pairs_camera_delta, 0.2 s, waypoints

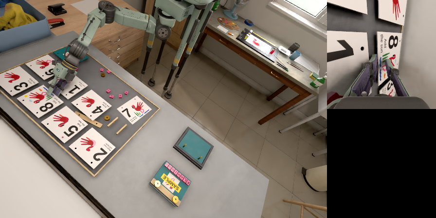R -552 -84 799, -59 80 12, -19 0 -98, 21. Base. Camera 1554, 26 -54 -80

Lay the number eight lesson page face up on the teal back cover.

position x=+0 y=+0 z=+0 rotation rx=-0.1 ry=+0.0 rz=+0.0 grip=-21
